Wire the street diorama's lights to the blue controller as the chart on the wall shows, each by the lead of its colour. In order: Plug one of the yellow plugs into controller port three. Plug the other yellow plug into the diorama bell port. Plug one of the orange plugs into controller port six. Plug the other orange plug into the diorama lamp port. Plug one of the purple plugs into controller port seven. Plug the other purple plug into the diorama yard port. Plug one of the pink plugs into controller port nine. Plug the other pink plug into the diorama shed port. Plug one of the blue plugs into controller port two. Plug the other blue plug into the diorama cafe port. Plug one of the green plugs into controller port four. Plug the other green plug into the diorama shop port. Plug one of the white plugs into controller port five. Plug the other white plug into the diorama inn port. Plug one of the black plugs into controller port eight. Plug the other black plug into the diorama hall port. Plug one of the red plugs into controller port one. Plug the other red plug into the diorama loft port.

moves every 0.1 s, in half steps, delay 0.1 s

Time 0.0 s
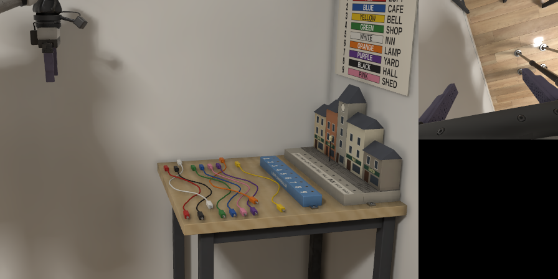C515 R397552607500600499519499402110e337524548

hold
R507502498
R518506496502500497500e502496501
R540514490502498494500e503484500
R562520484503496492500e505468496
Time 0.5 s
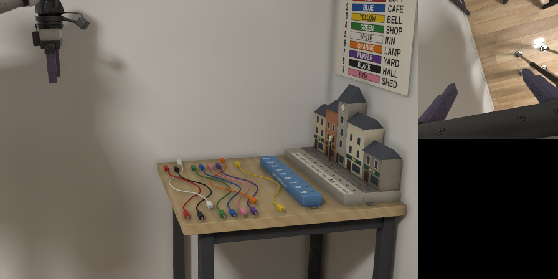C515 R400553606501600500519500402110e337523548

R581524478503496490500e516474505
R593526472501496488500e525500516
R600526467500496490500e535512524
R604524465500496493500e542512527
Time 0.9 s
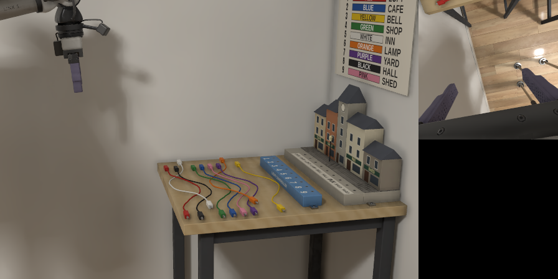C515 R418558601508600502523500403110e340520549

R602522464499494494500e550506527
R602522464499494494500
R599522464499494494500
R600522463499494494500e559508524
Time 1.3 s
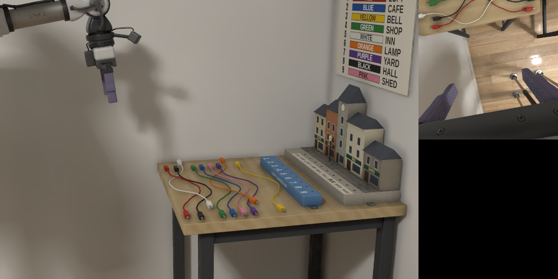C515 R440563593512599502527499404110e351521555

R600522463499494494500e563504522
R600520463500494493500e568520523
R600522463500494493500
R600524463500494490500
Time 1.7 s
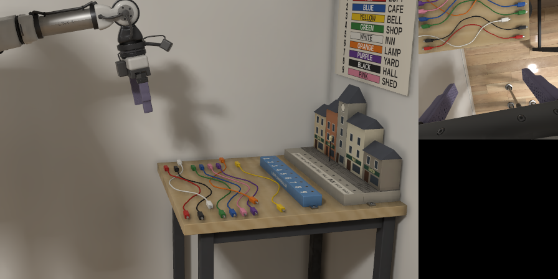C515 R462568585516599502531497405110e364524560

R600524460500494490500
R598524459500494490500e568510509
R598524459500494490500e568510506
R598524459501494488500e568510503
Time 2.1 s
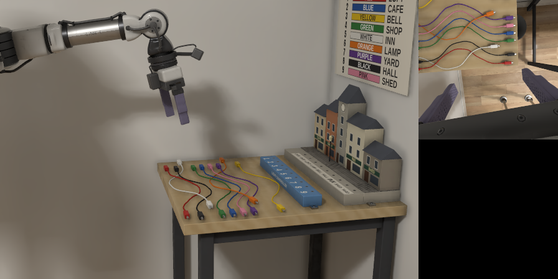C515 R483573576522598503535495407110e380528563

R593522462500494490500
R582518467502494491500
R563514472502494494500
R540510480
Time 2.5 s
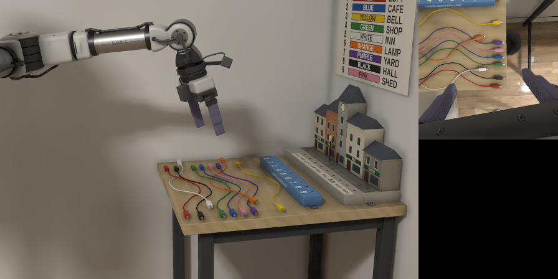C515 R502578568528596505539493408110e394531563

R522504491500498497500
hold
hold
hold
B502502500
